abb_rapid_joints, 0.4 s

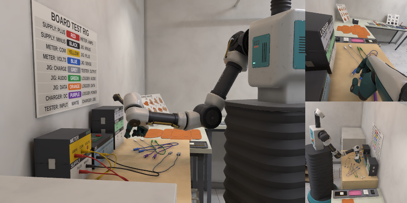R joints 25 0 74 -44 -111 139, 452 -376 941, 28 -34 -90, -78 -62 0, 6, tips 18 32 107, 18 62 108, 6 44 74, -10 40 66, -21 39 59. Torso joints 449. Base. Camera 691 743 1198, -29 -95 -8, -96 30 -1
MoveAbsJ [24.6,0.5,74.0,-43.6,-110.7,138.6], vmax, fine, tool0;
g_MoveTo 6.3;
Set_thumb [17.6,31.6,106.6];
Set_index [17.8,62.3,107.6];
Set_middle [6.4,43.6,74.3];
Set_ring [-10.1,40.1,66.2];
Set_little [-21.0,39.0,59.4];
Set_torso [449.2];
Set_base [0.0,0.0,0.0];

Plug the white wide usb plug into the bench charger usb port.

MoveAbsJ [24.2,1.1,74.5,-42.9,-110.7,138.5], vmax, fine, tool0;
g_MoveTo 6.5;
Set_thumb [17.7,31.3,106.3];
Set_index [17.8,62.3,108.1];
Set_middle [6.3,43.6,74.4];
Set_ring [-10.2,40.2,66.3];
Set_little [-21.2,39.2,59.1];
Set_base [-14.5,-40.5,-8.2];
